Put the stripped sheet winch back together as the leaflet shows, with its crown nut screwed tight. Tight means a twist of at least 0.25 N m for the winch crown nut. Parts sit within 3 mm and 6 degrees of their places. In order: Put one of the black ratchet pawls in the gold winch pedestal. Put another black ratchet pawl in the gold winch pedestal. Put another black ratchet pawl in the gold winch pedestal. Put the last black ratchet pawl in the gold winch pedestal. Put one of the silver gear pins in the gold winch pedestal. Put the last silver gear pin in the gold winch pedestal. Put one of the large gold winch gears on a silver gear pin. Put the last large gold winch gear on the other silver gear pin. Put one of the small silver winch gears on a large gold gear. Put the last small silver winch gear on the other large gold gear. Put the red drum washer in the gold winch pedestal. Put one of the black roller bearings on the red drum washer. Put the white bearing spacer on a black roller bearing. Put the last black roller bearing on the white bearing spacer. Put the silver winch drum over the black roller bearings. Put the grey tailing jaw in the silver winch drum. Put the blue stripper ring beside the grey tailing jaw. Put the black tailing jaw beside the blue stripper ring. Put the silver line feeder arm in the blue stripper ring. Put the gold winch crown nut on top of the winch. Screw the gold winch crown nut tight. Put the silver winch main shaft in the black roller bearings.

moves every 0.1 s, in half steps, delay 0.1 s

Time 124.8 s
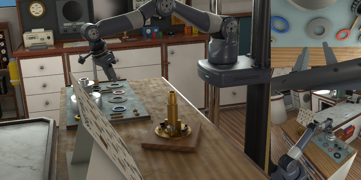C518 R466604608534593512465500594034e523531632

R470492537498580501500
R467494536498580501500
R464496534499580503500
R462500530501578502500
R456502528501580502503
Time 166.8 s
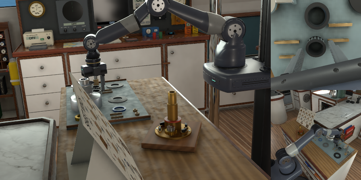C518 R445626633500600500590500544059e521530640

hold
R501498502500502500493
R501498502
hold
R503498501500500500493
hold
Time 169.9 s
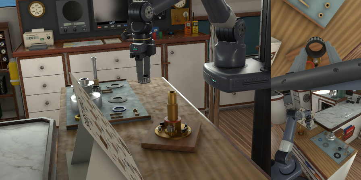C518 R505586541499600500542500591044e560500600

R569474396499478498500
R565480403500482500500
R562488409498486501500
R549508430
R530524459499498498500
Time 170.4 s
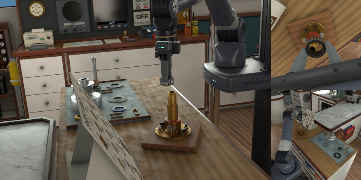C518 R521583516499600500528500596044e566508586

R513520482
hold
R502496504498500501500
hold
hold
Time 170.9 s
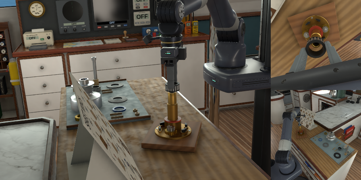C518 R523586513500600500528500596044e566510584

hold
hold
R499498503
R498498505
hold
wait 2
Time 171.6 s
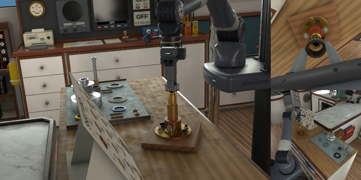C518 R523586513500600500528500596044e566509585

R501504502
R501508502
R501512502
R502514504
R502522504
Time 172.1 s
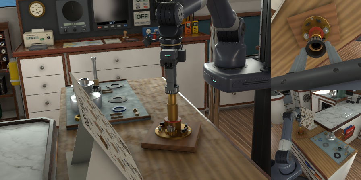C518 R523590514500600500528500596044e566510584

R501528502
R501532502
R502532504
R502526504
R501518502
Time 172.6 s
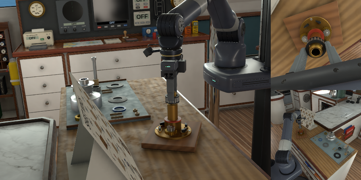C518 R523598513500600500528500596044e565513583

R501522502
R501530502
R501534502
R501534502
R501532502
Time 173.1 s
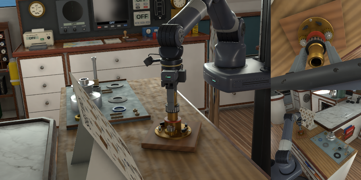C518 R523606513500600500528500596044e564516581

R501530502
R501522502
R501512502
hold
hold
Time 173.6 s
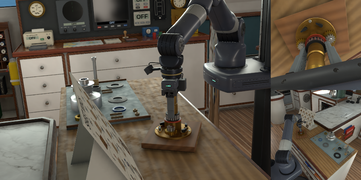C518 R523611513500600500528500596044e563518580

R501500502500500500512
hold
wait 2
R502498504
hold
hold
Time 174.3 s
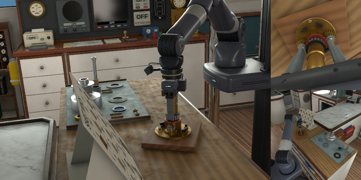C518 R523612513500600500528500596056e563518580

R499466503
R495434507
R477418520
R453422535
R431454549
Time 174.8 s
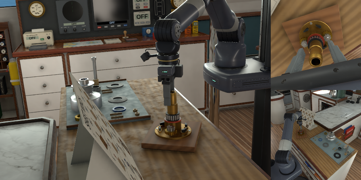C518 R517596517500600500528500596056e562512585

R420496557
R426534552
R446552539
R473538522
R491512509
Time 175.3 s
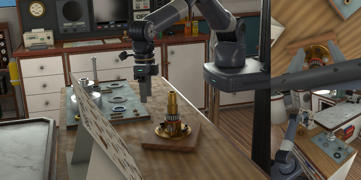C518 R500603528500600500528500596056e553516589

hold
hold
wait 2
R502498504 B500498500
B500491500
B500482500
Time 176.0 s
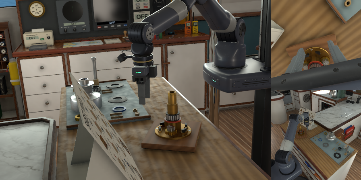C518 R500603529500600500528500596056e553516590

B500473500
B500464500
B501456500
B501450500
B500443500
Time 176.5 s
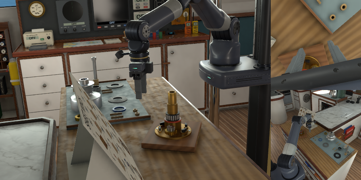C518 R497603548500600500528500596056e549516611

B500439500
B501434500
B501432500
B500431500
B500432500
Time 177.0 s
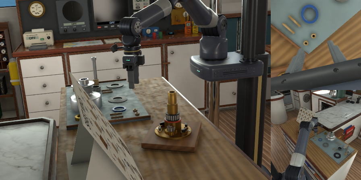C518 R490603582500600500528500596056e542516647

B501435500
B501437500
B500441500
B500448500
B501455500
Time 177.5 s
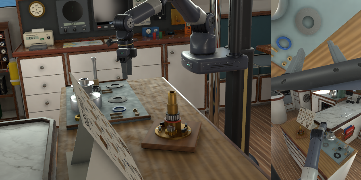C518 R483603619500600500528500596056e536516679

B501462500
B500471500
B500480500
B500488500
B502494500
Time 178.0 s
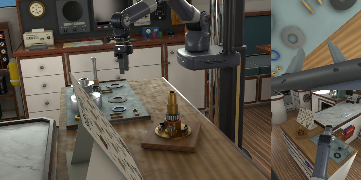C518 R480603633500600500528500596056e533516693

B509488500
B519476500
B527465500
B529463500
B527466500
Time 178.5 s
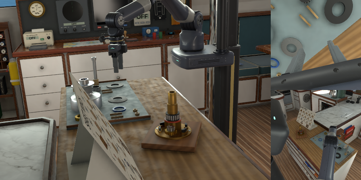C518 R466603645500600500528500596056e520516705

B520474500
B510486500
hold
hold
hold
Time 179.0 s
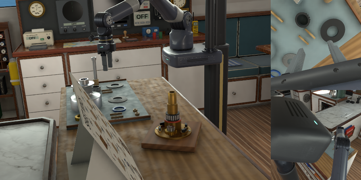C518 R460603651500600500528500596056e513516711

hold
hold
hold
R475478509500502500500
R446458514499506498500
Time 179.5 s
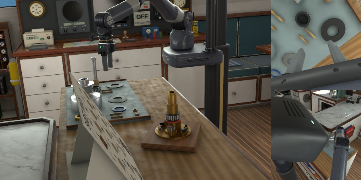C518 R460603651500600500528500596056e512517711

R426446520498512496500
R420444525497518495497
R426442547496522493500
R435444569495524491500
R443468579495526491500
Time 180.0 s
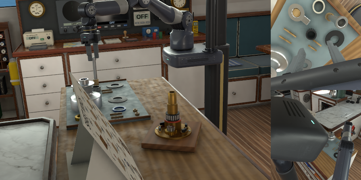C518 R439588659505600497542501591053e500526718

R445506578496526493500
R456554553496524493500
R471590523494524494500
R484606500494522494500
R493604492495520496500
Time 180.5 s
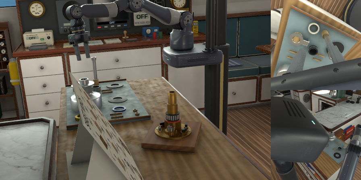C518 R427600673511599491563501578053e492535724

R506590494496514497500
R519570501
R515536503498502501500
R506510503
hold
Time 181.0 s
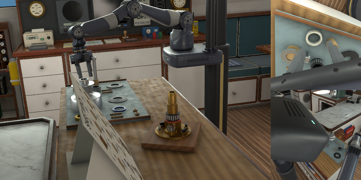C518 R429619672512598487569501572053e491538723

hold
R501524502
R498546501
R498546501
R501530502
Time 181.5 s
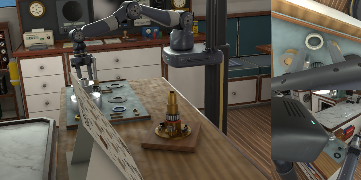C518 R429626672512598487569501572053e490543722

R501516502
R501504502
hold
R502496504500500500493
hold
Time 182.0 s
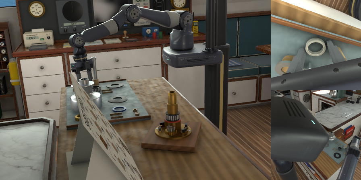C518 R429629672512598487569501572051e489544722

hold
R503498501500500500493
hold
hold
R501498502
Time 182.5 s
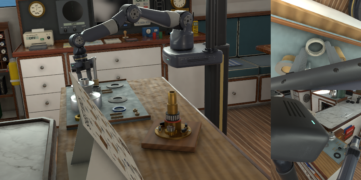C518 R429629671512598488569501572043e490544722

R501498502500500500493
R501498502500500500504
hold
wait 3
R495464512
R489426526
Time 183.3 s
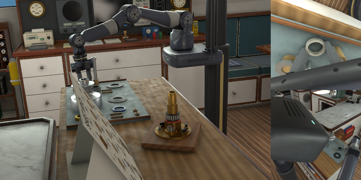C518 R428626672512598488569500572043e490543723

R495400541
R509394554
R535396561500500500500
R562406560
R588428548
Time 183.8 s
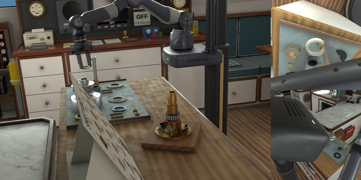C518 R432602684512598487569501572043e497514732

R606452531
R608492498
R598528467
R561554440
R522562431
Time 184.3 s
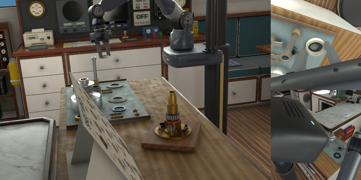C518 R458598684512599488569501572043e511500732

R505544454
R501514486
hold
hold
B499501500
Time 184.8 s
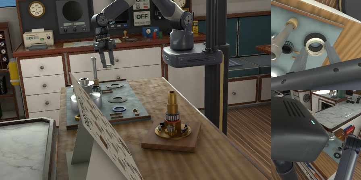C518 R459606676512598487569501572043e510504728

B495508500
B486520500
B477531500
B473538500
B473539500
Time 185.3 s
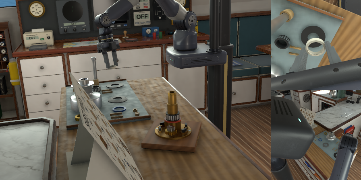C518 R468606667512598487569501572043e521504717

B476534500
B484522500
B494510500
B500506500
B501511500
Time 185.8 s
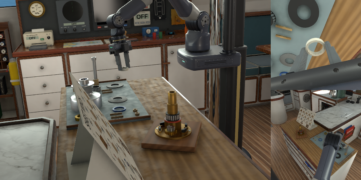C518 R478606656512598487569501572043e529504708

B500519500
B499528500
B500535500
B500542500
B500548499
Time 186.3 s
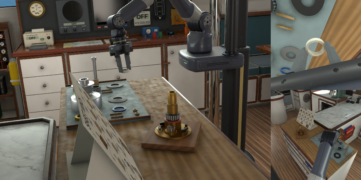C518 R482606640512598487569501572043e532504691

B500553499
B500559500
B500562500
B501565500
R502498504 B501569500
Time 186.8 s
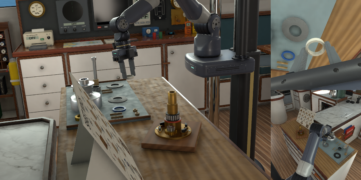C518 R487606611512599488569501572043e538504659

B500570499
B500569499
B500570500
B500569500
B500567500
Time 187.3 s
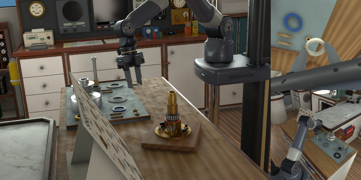C518 R494606573512598487569501572043e545504622

B500563500
B500558500
B500555499
B500548499
B500542500
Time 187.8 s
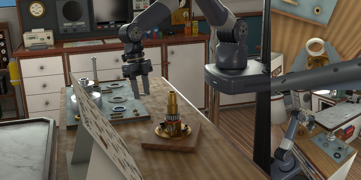C518 R499606541512598488569501572043e551504591

B500536500
B500528500
B500521500
B500513500
hold
